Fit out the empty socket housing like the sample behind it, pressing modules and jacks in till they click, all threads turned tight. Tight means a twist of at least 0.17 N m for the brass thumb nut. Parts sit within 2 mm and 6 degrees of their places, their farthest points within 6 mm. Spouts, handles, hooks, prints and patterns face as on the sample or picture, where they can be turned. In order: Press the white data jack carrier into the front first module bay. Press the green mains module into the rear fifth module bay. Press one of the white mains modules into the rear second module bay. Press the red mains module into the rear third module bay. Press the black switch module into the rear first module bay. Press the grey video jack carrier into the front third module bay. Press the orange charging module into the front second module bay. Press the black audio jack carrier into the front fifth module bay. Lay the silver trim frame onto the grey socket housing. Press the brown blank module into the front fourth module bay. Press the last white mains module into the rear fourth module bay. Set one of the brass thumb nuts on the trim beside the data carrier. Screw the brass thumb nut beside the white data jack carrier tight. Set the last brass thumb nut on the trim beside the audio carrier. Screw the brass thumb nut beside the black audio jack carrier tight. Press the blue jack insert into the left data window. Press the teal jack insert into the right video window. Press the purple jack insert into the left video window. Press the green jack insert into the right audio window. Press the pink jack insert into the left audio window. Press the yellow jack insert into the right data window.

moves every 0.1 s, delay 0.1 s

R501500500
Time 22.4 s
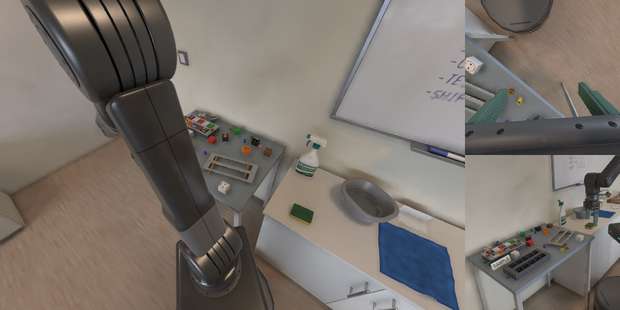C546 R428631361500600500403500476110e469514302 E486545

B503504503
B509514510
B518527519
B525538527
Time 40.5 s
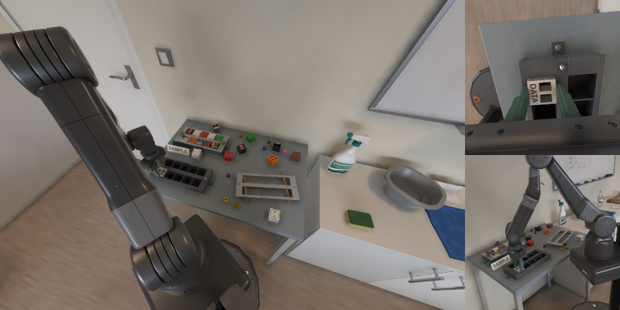C551 R413678369500600500530500595041e421536330 E457550

R501498500500500500511
hold
R501499500
hold
hold
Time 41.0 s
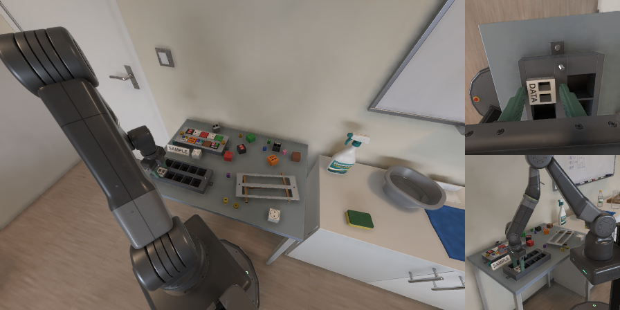C551 R413678369500600500530500595052e420536330 E457550

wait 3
R501494499
R504488501500499500500
R512485506500496500500
R521485511500493500500
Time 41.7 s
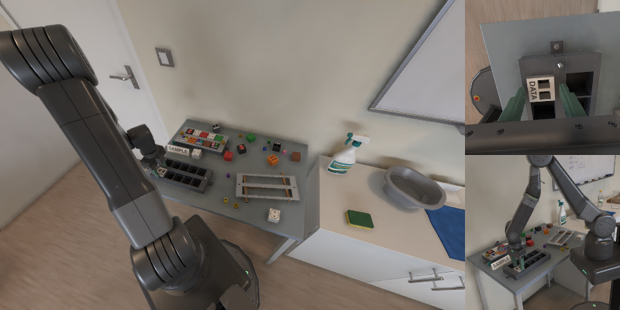C551 R413676370500600500529500596052e422534328 E457550

R531491516500491500500
R539496521501491500504
R544500524500491500500
R546500525500491500500
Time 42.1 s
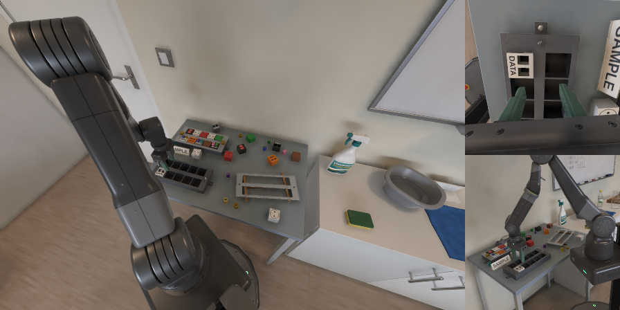C551 R426672377500600500518500598052e431532331 E457550

R546499525500491500500
R546499524500491500500
R546500524501490499500
R545499525501490499500
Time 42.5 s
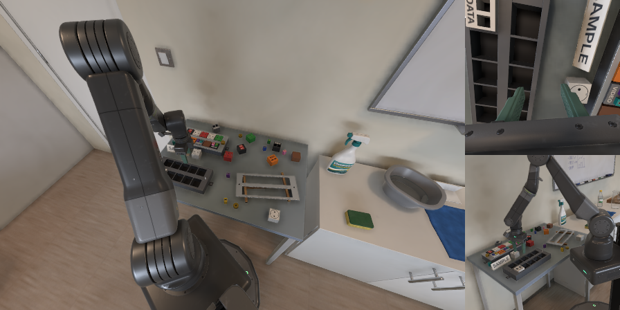C551 R448672389499600500502500600056e445536340 E457550

R545499524500491500500
R545500524500491500500
R545499525501491499500
R545499524501491499500
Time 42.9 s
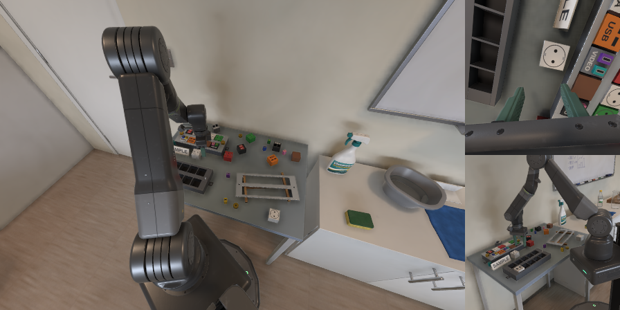C551 R468672401499600500488500599056e457540347 E457550

R545499524500491500500
R546499524500490500500
R546499525501490499500
R545499524501491499500
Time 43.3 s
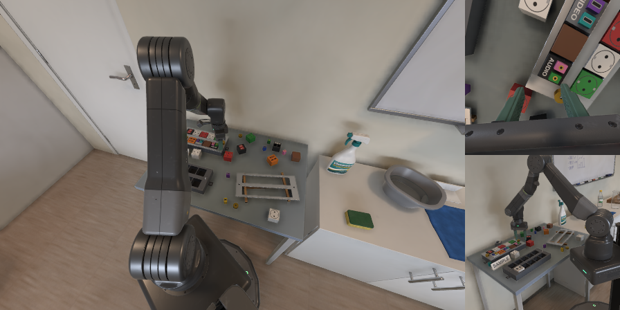C551 R485672410499600500475500597056e466545351 E457550

R545500524500491500500
R545499525500491500500
R545499525501491500500
R544500524501491500500
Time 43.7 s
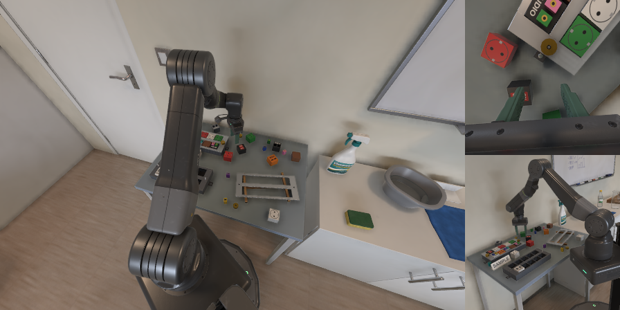C551 R505672421500600500462500592056e476553357 E457550

R541504521500491499500
R535508518500491499500
R524509513501492500500
R514508507501495500500
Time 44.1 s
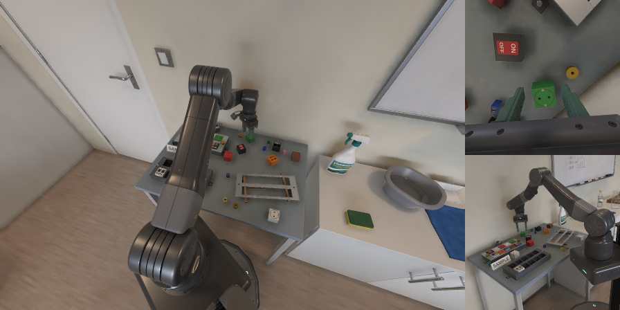C551 R523674431500600500449500586056e486565362 E457550

R506504503
hold
hold
hold
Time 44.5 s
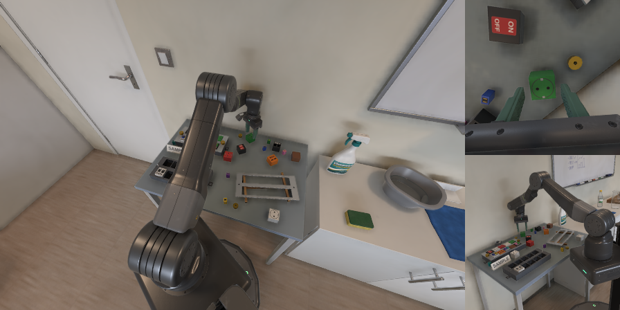C551 R527676433500600500446500584056e488569364 E457550

hold
hold
R499499499
hold
R499498499
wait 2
R500504499500499500500
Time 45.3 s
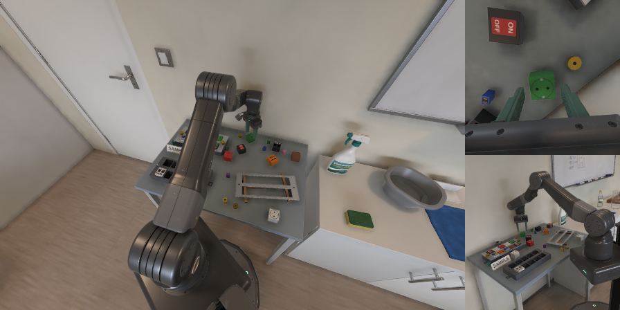C551 R526676434500600500446500584056e488569364 E457550

R501508500
R501509500
R500507499
R500504498
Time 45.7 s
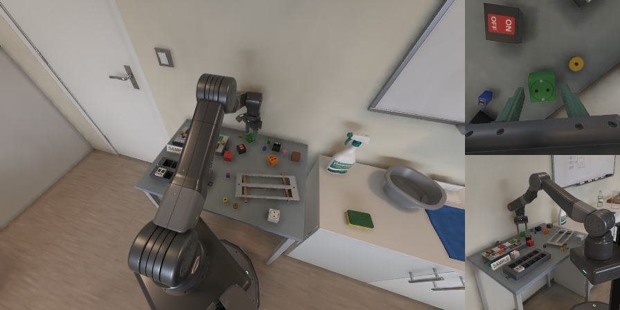C551 R527679434500600500445500583056e489571364 E457550

hold
R500500499
hold
hold
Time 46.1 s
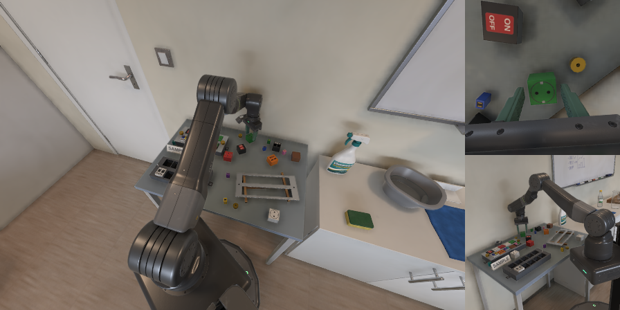C551 R527680434500600500445500583056e489571365 E457550

hold
R499498499500500500474
hold
hold
hold
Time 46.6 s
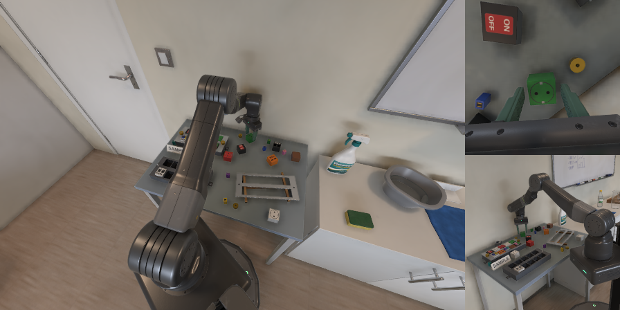C551 R526680434500600500445500583041e489571365 E457550

hold
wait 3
R496493495500497500500
R491486490500495500500
R482474482500493500500
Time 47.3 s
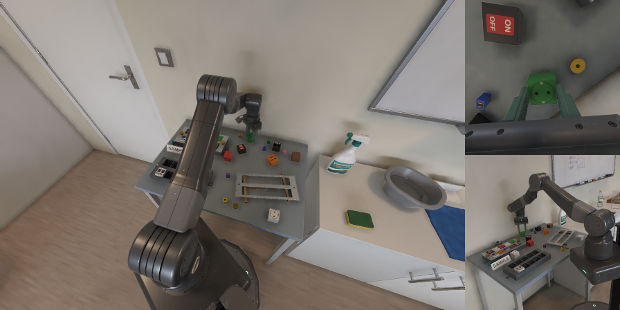C551 R526679433500600500443500582041e488570364 E457550

R474467474500491500500
R468468468500490500500
R465475464500490500500
R462486462500490500500
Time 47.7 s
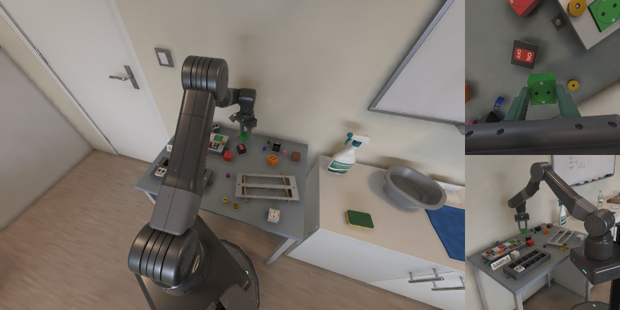C551 R516667423500600500434500575041e482554356 E457550

R462494462499491500500
R462499463499491500500
R463499463500490501500
R463499462500490501500
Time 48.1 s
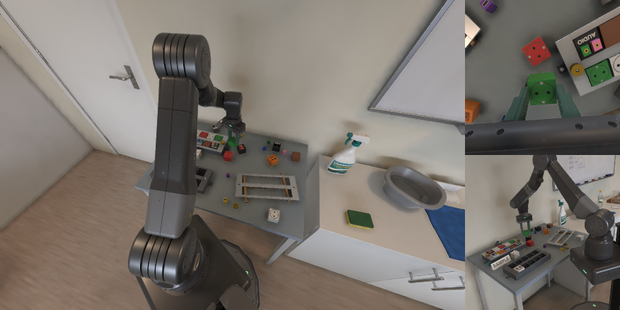C551 R499664407500600500423500564041e473540346 E457550

R462499462500490500500
R462499463500490500500
R462499463500490500500
R462500462499490500500
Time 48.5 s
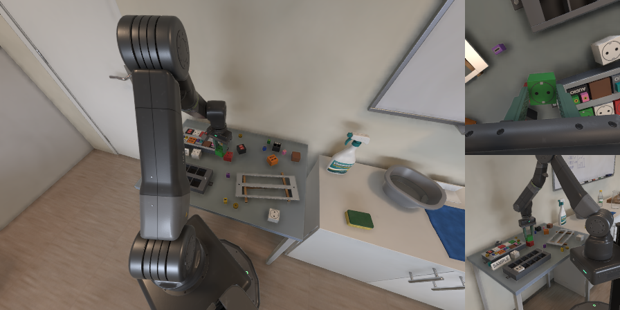C551 R483664391500600501414500552041e464532337 E457550

R463503463499490500500
R467509467500491501500
R472513471500491501500
R480513479500492500500
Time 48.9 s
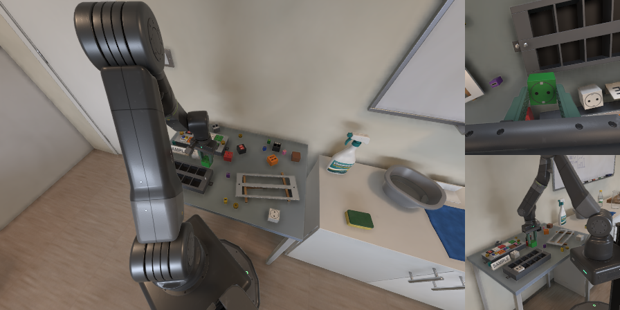C551 R468666376500600500408500538041e455527331 E457550

R487509487500494500500
R494504494
R498501498
R500500499
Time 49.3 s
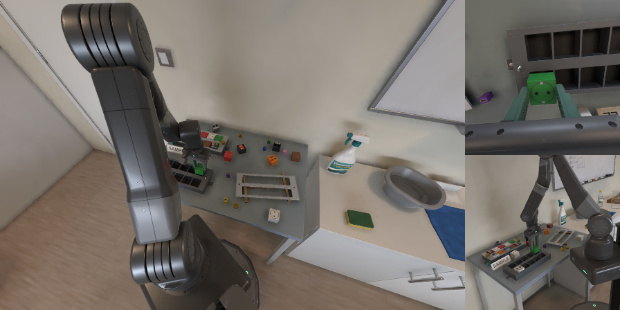C551 R461670370500600500405500530041e451528331 E457550

hold
hold
R500502499
R500505498
R500506498
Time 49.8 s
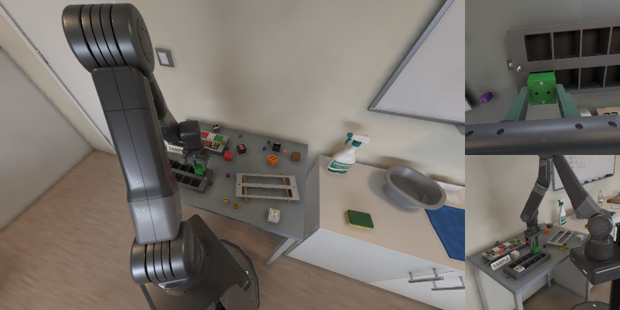C551 R461671370500600500405500530041e451528332 E457550

R500505499
hold
hold
hold
